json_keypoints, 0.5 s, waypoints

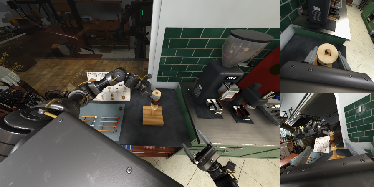R 373 -130 1092, 48 84 24, 87 -50 0, 110. L 551 136 1115, 38 -72 -58, -88 -47 0, 59. Base. Camera 119 37 1610, 58 31 -75, 47 -88 0
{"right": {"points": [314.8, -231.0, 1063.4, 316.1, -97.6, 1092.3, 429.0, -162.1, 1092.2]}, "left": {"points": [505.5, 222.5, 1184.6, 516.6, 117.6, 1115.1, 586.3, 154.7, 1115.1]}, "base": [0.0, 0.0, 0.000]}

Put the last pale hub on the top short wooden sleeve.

{"right": {"points": [314.9, -231.1, 1063.3, 316.2, -97.7, 1092.3, 429.1, -162.2, 1092.2]}, "left": {"points": [505.6, 222.4, 1181.3, 508.5, 113.0, 1111.8, 594.9, 159.1, 1111.8]}, "base": [0.0, 0.2, 0.000]}
